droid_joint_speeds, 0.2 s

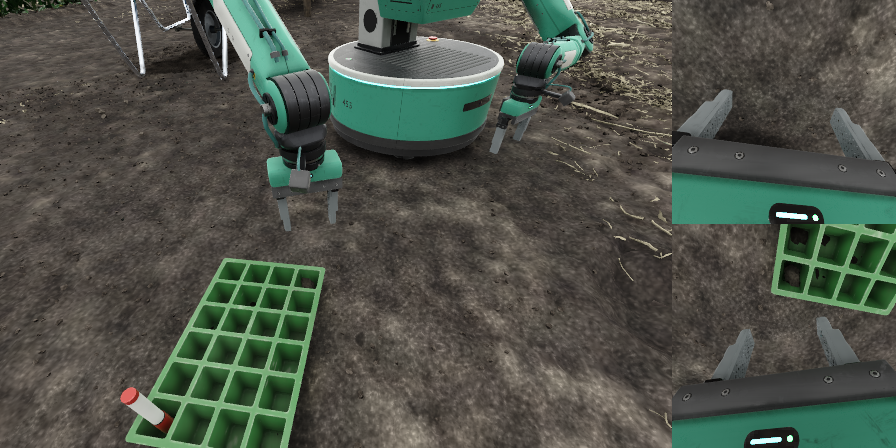R joints 26 90 -56 86 93 -60 -161, 404 -697 176, -1 1 -100, -41 -91 0, 70. L joints 44 13 -78 101 46 -97 81, 420 -44 123, 0 0 -100, 0 -100 0, 110. Torso joints 19. Camera 764 -905 533, -60 44 -67, 61 80 -2

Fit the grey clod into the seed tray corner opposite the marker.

[0.00, 0.04, 0.00, 0.06, 0.01, 0.01, 0.03, 0.36, 0.00, 0.00, 0.00, 0.00, 0.00, 0.00, 0.00, 0.00, 0.000]
